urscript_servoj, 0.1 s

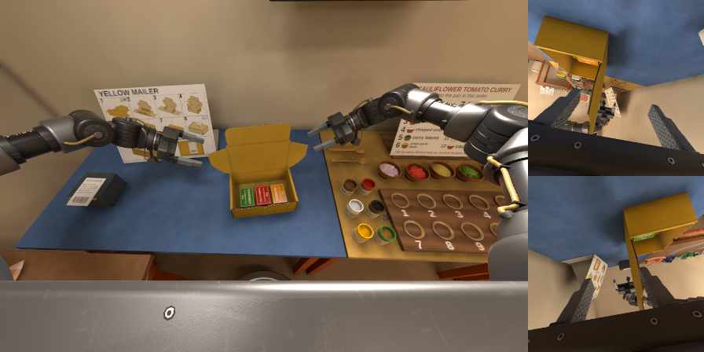R joints 85 39 -101 70 -40 53 43, 606 -184 171, -11 86 -50, -99 -13 0, 68. L joints 82 58 -99 97 -27 33 59, 551 227 171, 11 -86 -50, 99 13 0, 100. Torso joints 738. Base. Head 0 54. Camera 123 0 624, 58 0 -81, 0 -100 0
servoj([1.4918, 0.6842, -1.7549, 1.2258, -0.7024, 0.9307, 0.7469]) # right
rq_move(98) # right
servoj([1.4388, 1.0136, -1.7257, 1.6902, -0.4745, 0.5818, 1.0245]) # left
rq_move(22) # left
set_torso([0.738])
set_base([0.000, 0.000, 0.0000])
set_head([0.0011, 0.9507])

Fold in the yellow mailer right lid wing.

servoj([1.4884, 0.6791, -1.7478, 1.2314, -0.7010, 0.9208, 0.7536]) # right
servoj([1.4365, 1.0053, -1.7218, 1.6932, -0.4731, 0.5723, 1.0304]) # left
rq_move(96) # left
set_base([0.000, 0.000, -0.0001])
